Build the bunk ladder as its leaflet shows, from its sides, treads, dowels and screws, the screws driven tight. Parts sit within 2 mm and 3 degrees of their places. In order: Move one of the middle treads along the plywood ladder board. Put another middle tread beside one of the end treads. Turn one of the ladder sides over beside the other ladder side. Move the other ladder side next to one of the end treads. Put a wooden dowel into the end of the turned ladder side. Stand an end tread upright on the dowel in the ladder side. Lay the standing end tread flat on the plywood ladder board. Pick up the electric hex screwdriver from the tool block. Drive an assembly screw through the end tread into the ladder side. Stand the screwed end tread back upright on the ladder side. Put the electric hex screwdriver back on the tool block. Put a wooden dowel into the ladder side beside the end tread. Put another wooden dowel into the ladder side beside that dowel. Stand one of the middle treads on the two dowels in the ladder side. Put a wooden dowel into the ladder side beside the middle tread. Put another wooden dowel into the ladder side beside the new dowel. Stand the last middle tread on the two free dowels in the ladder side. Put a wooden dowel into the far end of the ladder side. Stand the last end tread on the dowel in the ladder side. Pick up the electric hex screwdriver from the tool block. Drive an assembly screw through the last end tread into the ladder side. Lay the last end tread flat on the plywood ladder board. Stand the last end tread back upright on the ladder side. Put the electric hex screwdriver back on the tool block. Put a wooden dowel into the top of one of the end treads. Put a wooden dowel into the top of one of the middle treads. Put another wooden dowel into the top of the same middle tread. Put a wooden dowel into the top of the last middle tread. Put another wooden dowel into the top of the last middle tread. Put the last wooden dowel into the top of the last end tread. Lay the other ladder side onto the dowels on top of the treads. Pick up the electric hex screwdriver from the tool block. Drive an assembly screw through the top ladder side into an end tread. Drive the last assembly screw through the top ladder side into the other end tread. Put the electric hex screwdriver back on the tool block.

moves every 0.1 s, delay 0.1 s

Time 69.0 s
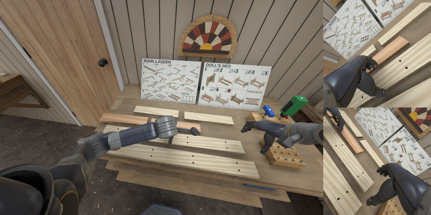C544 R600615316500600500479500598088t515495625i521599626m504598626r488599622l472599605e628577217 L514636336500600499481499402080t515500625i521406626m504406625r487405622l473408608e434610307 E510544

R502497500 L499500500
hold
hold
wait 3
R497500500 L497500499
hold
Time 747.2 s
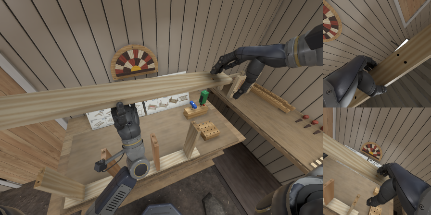C546 R544553323472596508459480589088t515495624i521598625m504599625r488599622l473597606e619568280 L473556306510401496547508412063t517493625i520414625m503415625r487416622l473420609e434638236 E496545

R458527487492500491500e488477521 L499550490503502491500e485497506
R462535492495502490500e486480521 L497550492502503493500t503437474r501509499e484496506
R467541497497503489500e485485521 L495550494499504496500e481495506
R471543500499503489500e484488521 L492550497498504499500e480494505
R475542502500503491500e483490520 L492546498498503500500e485495504
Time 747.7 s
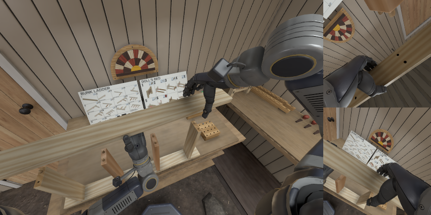C546 R526573320491600499460497592088t515495624i521598625m504599625r488599622l473597606e611558291 L471584302500400497542503409063t517493625i520414625m503415625r487416622l473420609e423635239 E496545

R479537503500503492500 L494539498498503500500e492497503
R486525502501502494500 L497530499e499499501
R493513500501501497500 L498522499e504501499
L500513498500500500500t502437474
L501507498
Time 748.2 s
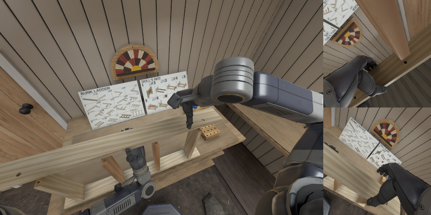C546 R520586321500600500463500593088t515495624i521598625m504599625r488599622l473597606e606555297 L470601302500400499540501408063t517493625i520414625m503415625r487416621l473420609e422635239 E496545

R500499498 L500502499
hold
hold
hold
hold
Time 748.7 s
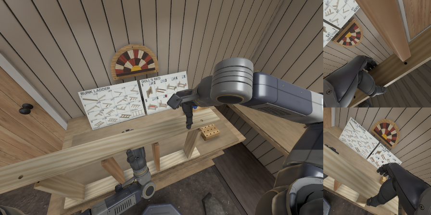C546 R520586321500600500463500593088t515495624i521598625m504599625r488599622l473597606e606555297 L470602302500400499539501408063t515493625i520415625m503415625r487415621l473420609e422635239 E496545

hold
hold
R500501499
R500504499 L500500498
R500507499 L499501498
